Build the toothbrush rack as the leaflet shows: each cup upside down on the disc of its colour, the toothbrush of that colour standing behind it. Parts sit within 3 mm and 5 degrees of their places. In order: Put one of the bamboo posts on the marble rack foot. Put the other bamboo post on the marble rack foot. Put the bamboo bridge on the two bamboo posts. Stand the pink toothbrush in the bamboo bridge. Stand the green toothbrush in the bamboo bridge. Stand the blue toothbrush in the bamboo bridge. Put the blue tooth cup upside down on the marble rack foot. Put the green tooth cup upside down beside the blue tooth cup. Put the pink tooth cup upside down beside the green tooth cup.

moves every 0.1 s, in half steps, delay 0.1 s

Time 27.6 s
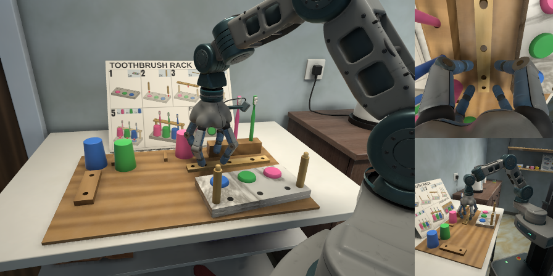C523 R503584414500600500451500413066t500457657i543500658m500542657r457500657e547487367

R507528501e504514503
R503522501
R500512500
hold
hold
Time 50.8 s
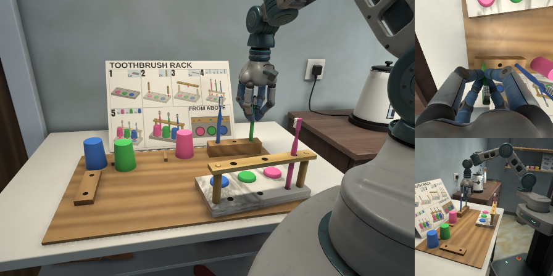C523 R536562440500600500416500554006t500488657i514500658m500513658r488500658e561469378

R500494500
R500474500
R499450498t500509495i485500491m500485491r515500491
R501426497t500507496i487500493m500488493r512500493
R501410493500508500500
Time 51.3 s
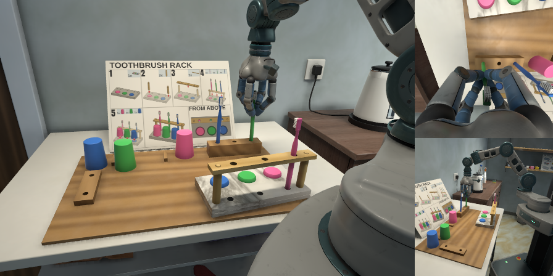C523 R536555440500600500416500554005t500489657i514500657m500512657r489500657e562466376

R497410474500534500500t500508496i486500493m500487493r513500493
R496422455500558500500t500509495i485500491m500485491r515500491
R495448441498574501500t500510495i483500490m500483490r517500490
R495470437498584501500t500511495i482500490m500482490r518500490
R496484434497586499500e518480449
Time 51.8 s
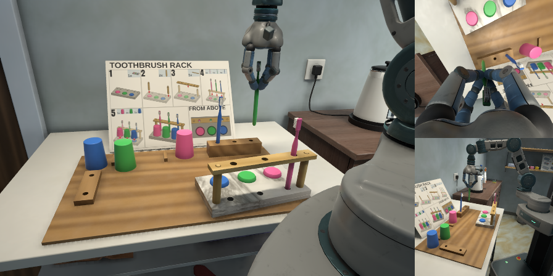C523 R535536429500600501448499585005t500489657i514500657m500512657r489500657e565456363

R495488432497586499500t500511494e519484451
R495490432498586501500e519482451
R494492435498586501500e519482451
R496492434498586501500e520484453
R496490434500588500500e522486452
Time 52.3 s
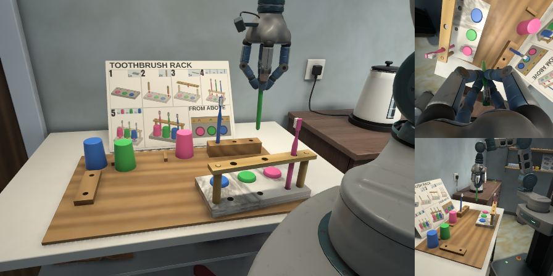C523 R534533412500600500526500597005t500489657i514500657m500512657r489500657e571452349

R496490434500588500500
R493490433498586501500
R494490435498586501500
R496490434498586501500
R496490434498586501500
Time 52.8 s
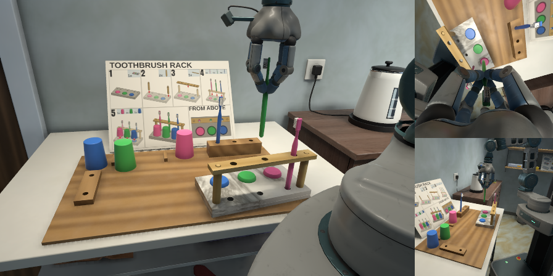C523 R533530394500600501588499548005t500489657i514500657m500512657r489500657e578449337

R494492435498586501500
R493494438498584501500
R496498443497574499500
R498504458497556499500
R497510474498536501500
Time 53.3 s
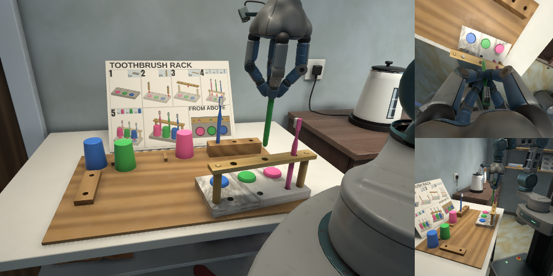C523 R532529377500600500597500477005t500489657i514500657m500512657r489500657e585449329

R498514488500518500500
R501512497
R500508500t500507496i487500493m501487493r513500492
R500504500m501487493
Rm501487493
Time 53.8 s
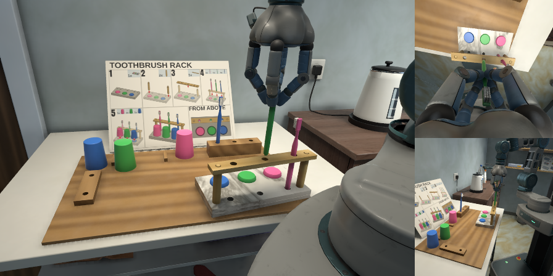C523 R532532375500600500594500465005t500489657i514500657m500512657r489500657e585449329

Rt500507497m501487493r513500493
hold
hold
R498504501501494497500
R496508502503490496500
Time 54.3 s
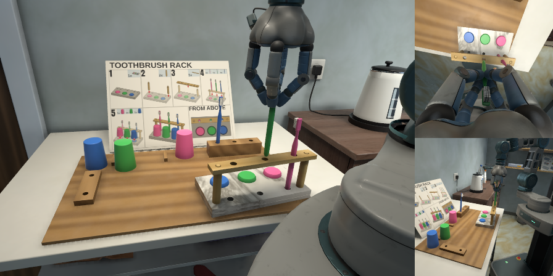C523 R532532375500600500594500465005t500488657i514500657m500512657r489500657e585449329

R494512501503492496500
R497514499
R500522500502498499500
R500534500
R500552500
